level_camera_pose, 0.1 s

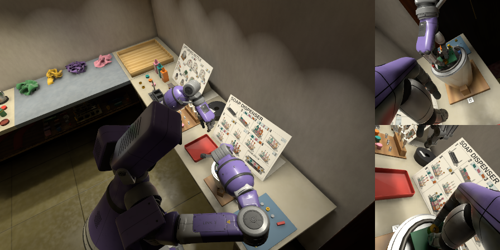R 74 957 625, 0 100 0, 30 0 95, 5, tips 15 31 124, 16 59 126, 7 43 73, -10 40 64. L -1 891 779, 0 100 0, -63 0 78, 10, tips 15 -29 124, 16 -65 125, 7 -43 74, -10 -41 65. Base. Camera 1151, -8 74 67, 99 11 0
R518739406500600500530500595005t500500500i500500500m500500500r500500500 L500723445500600500437500578010t500500500i500500500m500500500r500500500 B500500500

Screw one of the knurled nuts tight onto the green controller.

R518739406500600500544500590000t502516495i503485494m500500497r500500497 Lt500499500i500501500m499500500
